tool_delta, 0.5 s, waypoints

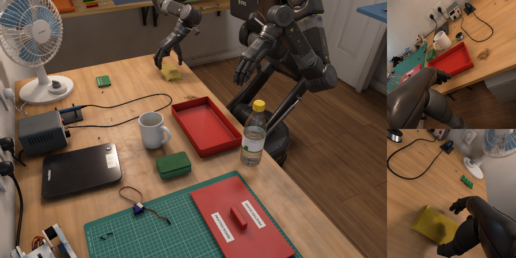R -107 630 1210, -2 100 -1, -93 -2 -38, 80, tips 15 -1 124, 24 94 126, 6 94 125, -10 40 66, -21 39 60. L 196 552 974, 0 100 0, 80 0 60, 96, tips 15 12 123, 21 -106 124, 4 -106 125, -13 -107 122, -28 -104 102. Base. Camera 677, 0 64 77, 100 0 0

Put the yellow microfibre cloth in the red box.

R500499532500501500499t499501499i500500500m500500500r500500500l500501500 L500500500
